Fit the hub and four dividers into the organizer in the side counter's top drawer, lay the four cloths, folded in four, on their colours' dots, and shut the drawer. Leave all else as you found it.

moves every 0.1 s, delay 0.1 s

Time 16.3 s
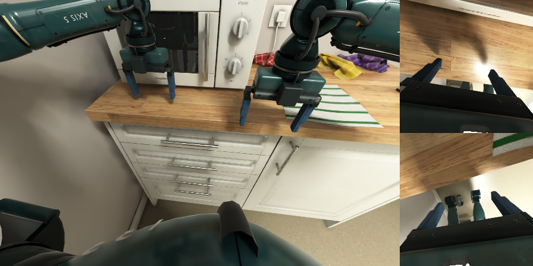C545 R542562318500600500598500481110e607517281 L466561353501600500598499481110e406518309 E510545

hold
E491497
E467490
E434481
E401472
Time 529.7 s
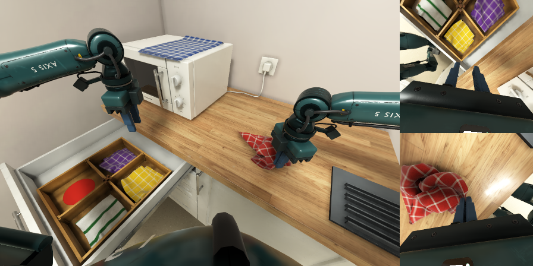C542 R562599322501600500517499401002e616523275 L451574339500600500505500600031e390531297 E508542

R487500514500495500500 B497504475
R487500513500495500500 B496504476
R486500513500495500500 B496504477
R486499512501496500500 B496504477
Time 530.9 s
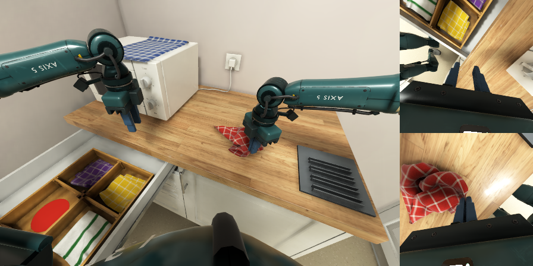C542 R546599336500600499536499407002e600524290 L451574339500600500505500600031e390531297 E508542

R490500507500497500500 B498503484
R491500506500497500500 B498503486
R491500506500497500500 B498502486
R492500505501497500500 B498502487
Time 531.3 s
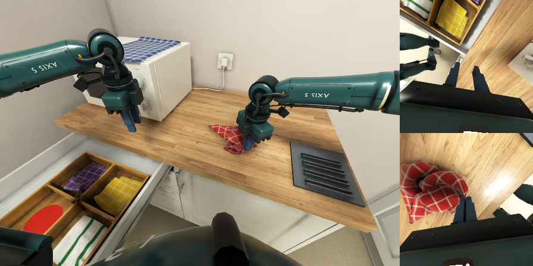C542 R542599339501600499540499408002e597525292 L452574339500600500505500600031e390531297 E508542

R493500505 B498502489
R494500504500498500500 B498502490
R494499503 B499501491
R495500503500498500500 B499501492
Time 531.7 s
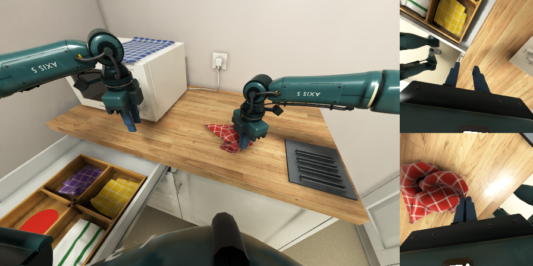C542 R539599341501600500542499409002e594525294 L452574339500600500505500600031e390531296 E508542

R496500502 B499501494
R497500502500499500500 B499501496
R498500501 B500500497
R499501501
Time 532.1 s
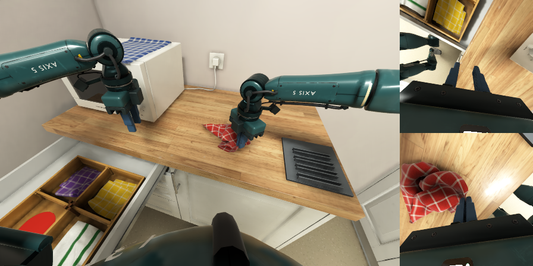C542 R538599342501600500543500410002e593526295 L452574339500600500505500600031e390531297 E508542

hold
hold
R500498500 L500500500500500499500
R501492500501499500500 L505500499500500496500
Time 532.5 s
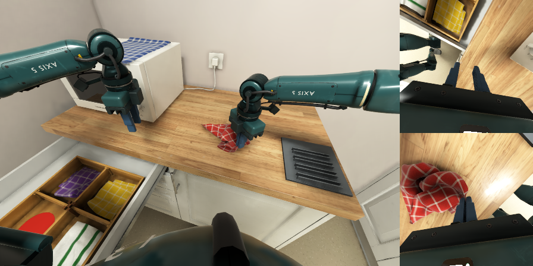C542 R538599342501600500544500410002e592526295 L452574339500600500505500600031e390531297 E508542

R501484499501497501500 L512500498499500492500
R501475498502496501500 L518500497499501488500
R502469499502495502500 L522500497499501485503
R502466499502494502500 L523499496499501483500
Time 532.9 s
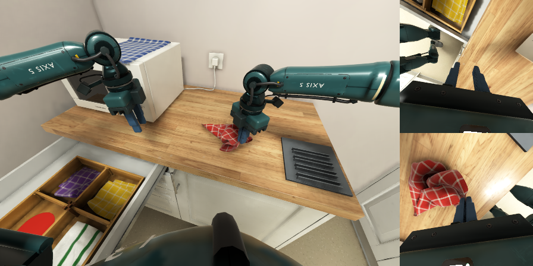C542 R538589341499600502548503412002e595522292 L458574338517599499506500600031e389533296 E508542

R502466498502494502500 L524499495499501483500
R502466498503494501500 L524499496499501483500
R502466498503494501500 L524499496499501483500
R502466499502495502500 L523498496499501483500
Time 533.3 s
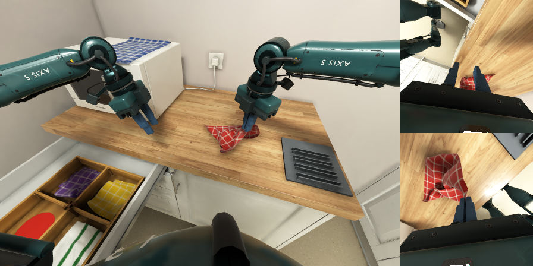C542 R539574341496600506556507417002e598516288 L469574337541591497507500600034e387537294 E508542

R502467498502495502500e504485491 L523498496499501483500
R502466497503494502500 L523498497499500482503
R502466496503493503500 L522498498499500483500
R502467495503493504500 L522498499498501483500
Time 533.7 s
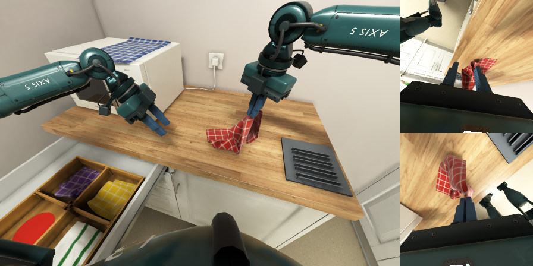C542 R540560339492599510562513423002e600511285 L478573335562578495508500600037e385541292 E508542

R502467495504494504500 L523498500498501483500
R502466494504494503500 L523498501499500483500
R501466494504493503500 L522498501499500483500
R501466494504493504500 L521498500499500483500
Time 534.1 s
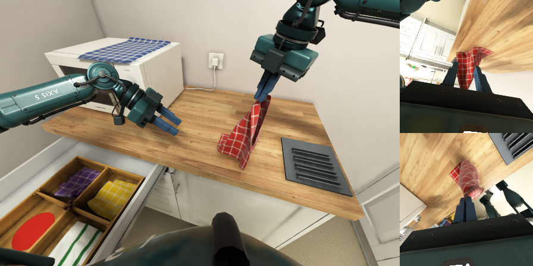C542 R540546337486598514569520430002e603507280 L488572336579561493508500600037e386546292 E508542

R502466494503493504500 L521497501499500483503
R502466494503493504500e503490490 L522497500499500482500e504514502
R502468494504493504500 L520497500498500483500
R501474495503495503500 L515498501499500487500
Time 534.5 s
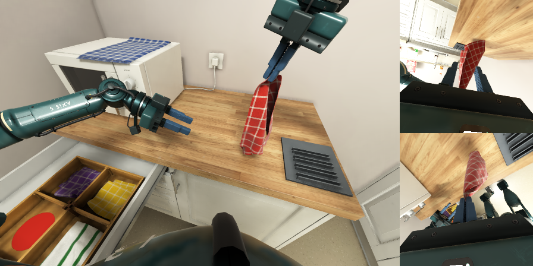C542 R541533335479596517573527438002e604504277 L496571336591541492508500600040e386551293 E508542

R501483497502497502500 L511498501500500491500
R500492499501498501500 L506499500500500495500
R500497500
L500500500
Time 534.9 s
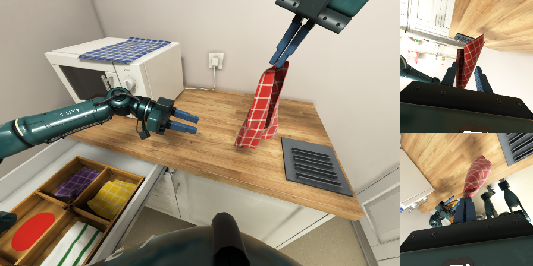C542 R542526333475595519575531442002e605503275 L500570336595531492508500600040e388556293 E508542

hold
hold
hold
hold
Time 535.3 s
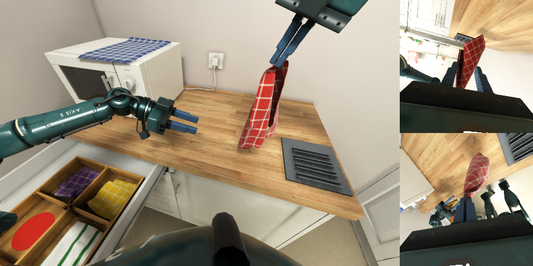C542 R541526333476595519575531442002e605503275 L500570336595531492508500600040e388556293 E508542

hold
hold
hold
hold
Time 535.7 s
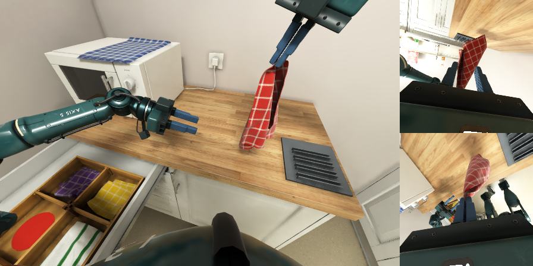C542 R541526333476595519575531442002e605503275 L500570336595531492508500600040e388556293 E508542

hold
hold
hold
hold
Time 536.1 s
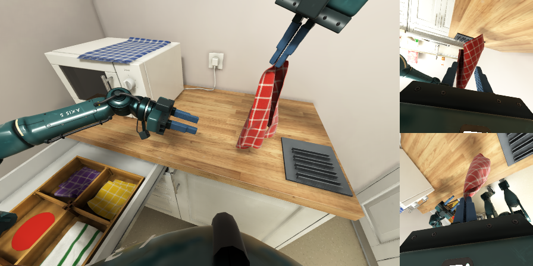C542 R541526333476595519575531442002e605503275 L500570336595531492508500600040e388556293 E508542

hold
hold
hold
hold
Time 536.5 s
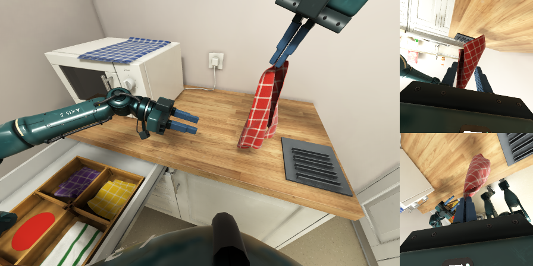C542 R541526333476595519575531442002e605503275 L500570336595531492508500600040e388556293 E508542

hold
hold
hold
hold
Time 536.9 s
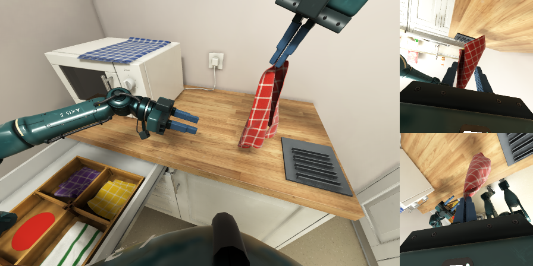C542 R541526333476595519575531442002e605503275 L500570336595531492508500600040e388556293 E508542

hold
hold
hold
hold
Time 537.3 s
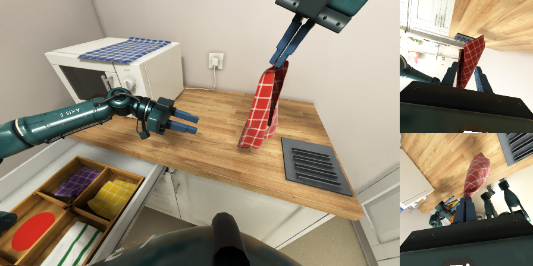C542 R541526333476595519575531442002e605503275 L500570336595531492508500600040e388556293 E508542

hold
hold
hold
hold
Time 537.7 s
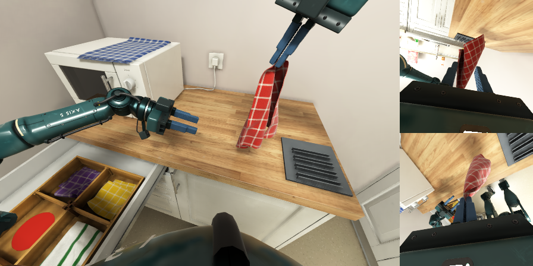C542 R541526333476595519575531442002e605503275 L500570336595531492508500600040e388556293 E508542

hold
hold
hold
hold
hold
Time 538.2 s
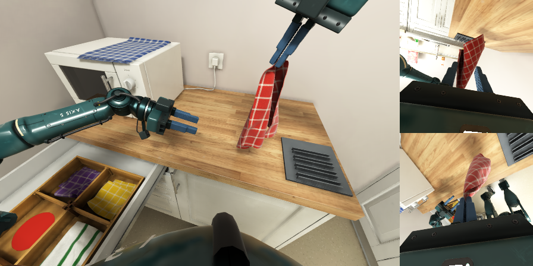C542 R541526333476595519575531442002e605503275 L500570336595531492508500600040e388556293 E508542

hold
hold
hold
hold
hold
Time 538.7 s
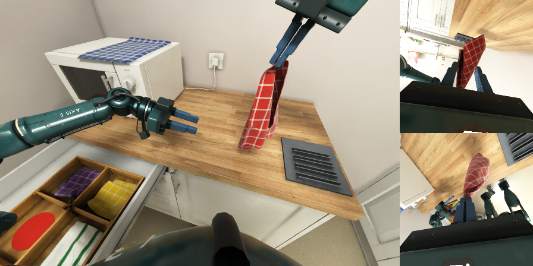C542 R541526333476595519575531442002e605503275 L500570336595531492508500600040e388556293 E508542

hold
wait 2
L506502498499501498500
L513504496499503496495
L520507495499505494500
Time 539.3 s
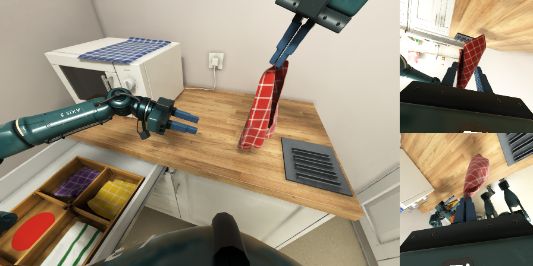C542 R541526333476595519575531442002e605503276 L500570336595530492509500600040e389556294 E508542

L524508494499506493497
L527509493499506492500
L528509492499506491497
L527508493498505492500
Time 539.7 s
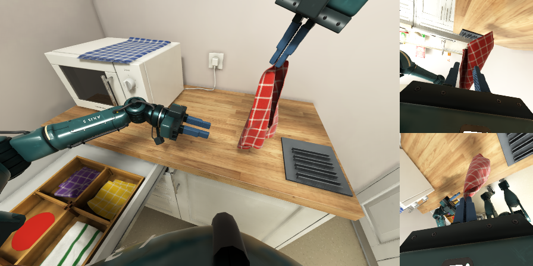C542 R541526333476595519575531442002e605503275 L512574333597519482518500598029e398566299 E508542

L526508493499505493500
L527507493
L527506493500501499497
L521503495500500500500
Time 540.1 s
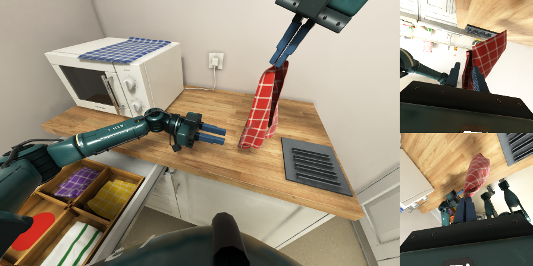C542 R541526333476595519575531442002e605503275 L522577330597510476524500597029e405572301 E508542

L515503496
L507501499
hold
L500500500
